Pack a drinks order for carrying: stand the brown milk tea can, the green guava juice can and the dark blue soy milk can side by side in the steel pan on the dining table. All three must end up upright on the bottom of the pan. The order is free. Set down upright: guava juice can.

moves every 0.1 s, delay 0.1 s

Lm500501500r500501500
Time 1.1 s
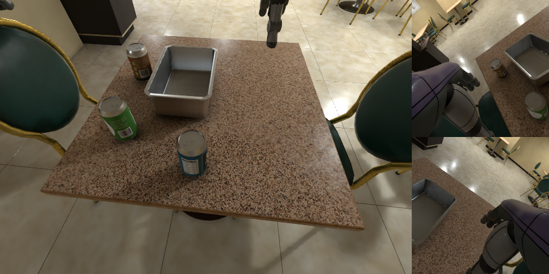C554 R526535337500600500511500599096t515488623i521606624m504606625r487607622e588511282 L416527322500600500489500401096t515512623i521394624m504394625r488393622e376525253

L506503502t500496501i500505501m500505500r500505500
L514509505
L522520507t500496501i500504501m500505500r500504500
L525531509t500494501i500503500m500501500r500502500
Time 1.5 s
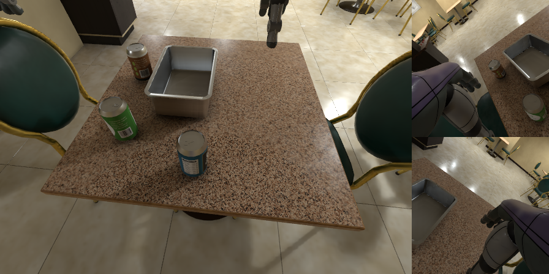C554 R526535337500600500512500599096t515488623i521606624m504606625r487607622e588511282 L420529324500600500488500401095t515508624i521399625m504398625r488398622e376526255

L526540509t500498500i500501500m500501500
L524543508
L523544507
L523545507
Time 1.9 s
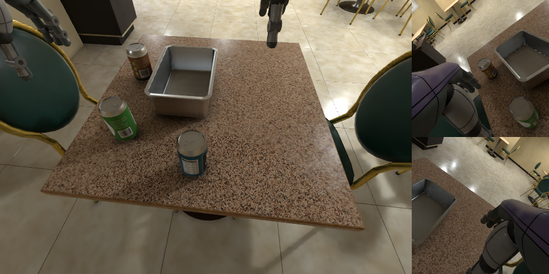C554 R526535337500600500512500599096t515488623i521606624m504606625r487607622e588511282 L430545327500600500488500401091t515506624i521400625m504399625r488399622e377529257

L524543508
L524540508
L521532507
L518524506
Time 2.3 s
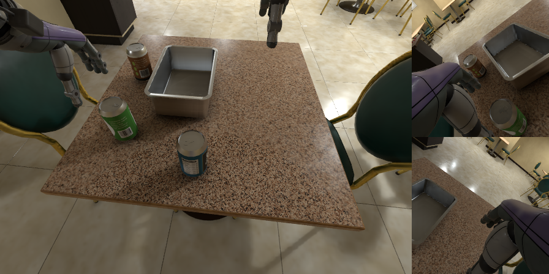C554 R526535337500600500512500599096t515488623i521606624m504606625r487607622e588511282 L441564331500600500488500401091t515506624i521400625m504400625r488399622e380538262

L512515504
hold
hold
hold
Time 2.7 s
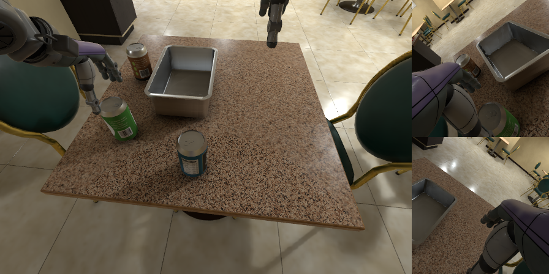C554 R526535337500600500512500599096t515488623i521606624m504606625r487607622e588511282 L444567332500600500488500401091t515506624i521400625m504400625r488399622e382541265

L500502500t500499500i500501500
L500510500t500495500i500505500m500505500r500505500
L500518500i500505500e497500495
L500525500m500505500r500505500
L500527500t500493501i500503500m500502500
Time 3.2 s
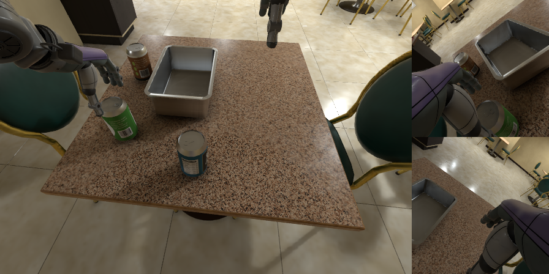C554 R526535337500600500512500599096t515488623i521606624m504606625r487607622e588511282 L444571332500600500488500401083t516502624i521405625m504403625r488403622e382541264

L500523500t499500500i500501500
L500518500i500499500
L500509500i500499500
L500504500t500501500
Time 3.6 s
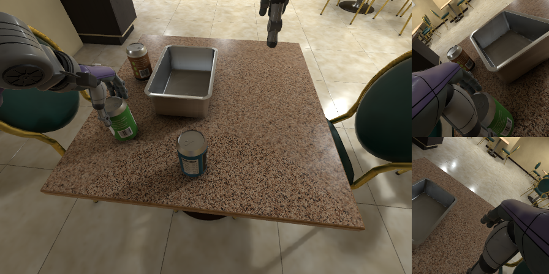C554 R526534337500600500512500599096t515488623i521606624m504606625r487607622e588511282 L444580332500600500488500401079t515500625i521406625m504405625r488405622e381543262

hold
hold
Lt500497500i500503500m500503500r500503500
Lt500492500i500508500m500508500r500508500
Lt500489500i500512500m500512500r500512500
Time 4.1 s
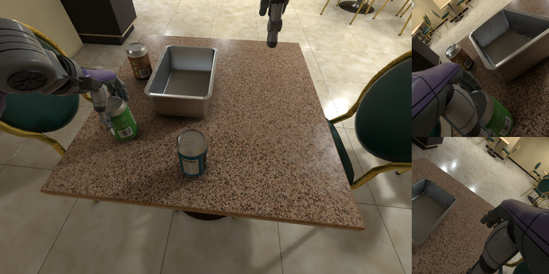C554 R526534337500600500512500599096t515488623i521606624m504606625r487607622e588511282 L444581332500600500488500401074t515498624i521409625m504408625r488408622e381543262

Lt500489500i500512500m500512500r500512500
Lt500489500i500512500m500512500r500512500
Lt500501500i500512500m500499500r500512500
Lt500494500i500502500m500501500r500502500
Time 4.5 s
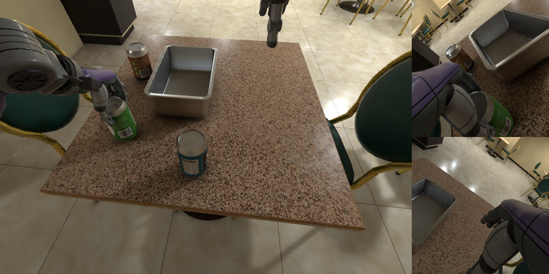C554 R526534337500600500512500599096t515488623i521606624m504606625r487607622e588511282 L444581332500600500488500401057t515491625i521420626m504417626r488422622e381543262

Lt501479498i500506499m500504499
Lt502465494i499512498m500509498r500496500
Lt503466493i499516497m500510498r500502499
L500498500t502466492i499520496m500513497r500506499
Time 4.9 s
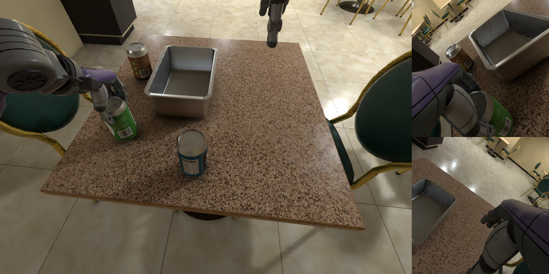C554 R526534337500600500512500599096t515488623i521606624m504606625r487607622e588511282 L444581332500600500488500401054t515488624i521420626m504416625r488422622e381543262

L500489500m501514497
L500477501
L503462504
L507452509
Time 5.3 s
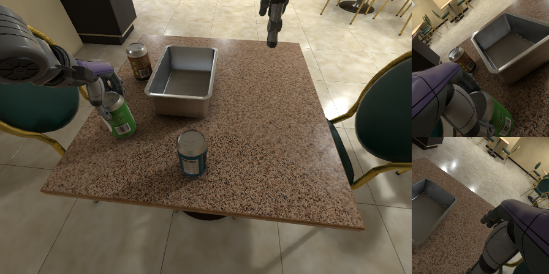C554 R526534337500600500512500599096t515488623i521606624m504606625r487607622e588511282 L444573332500600500489500401054t515488625i521421625m504417625r487423621e382542264

L513450517
L518456525
L525464533e534496545
L530474539e538494543
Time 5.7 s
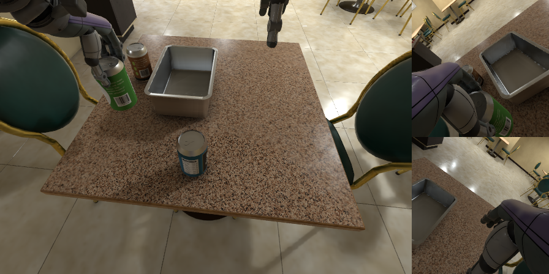C554 R526534337500600500512500599096t515488623i521606624m504606625r487607622e588511282 L450557340500600500488500401054t515488625i521421625m504417625r487423621e389542275

L532486542e541496539
L533494544e541496534
L534500546
L533503545
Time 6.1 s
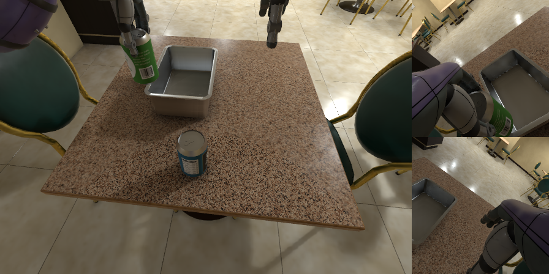C554 R526535337500600500512500599096t515488623i521606624m504606625r487607622e588511282 L463552357500600499488499401054t515488625i521421625m504417625r487423621e405540291

L531506542
L528506538
L522505530
L515504521
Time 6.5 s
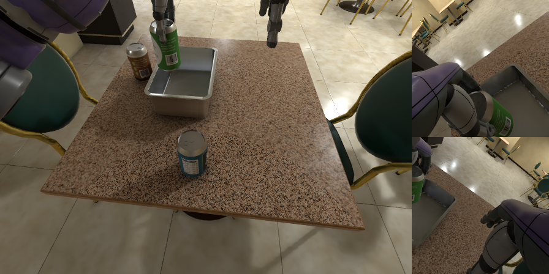C554 R526535337500600500512500599096t515488623i521606624m504606625r487607622e588511282 L475554374500600499488499401054t516488625i521421625m504417625r487423621e423537301

L507502511t500466492m501513498
L502501504
hold
hold
